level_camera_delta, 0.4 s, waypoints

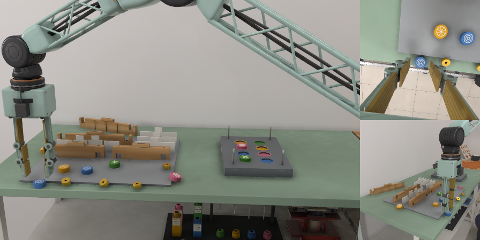R -415 470 1074, 0 100 0, 100 0 -7, 54. Base. Camera 530, 0 29 96, 100 0 0

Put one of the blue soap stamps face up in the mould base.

R500530499500500500501 B500500500
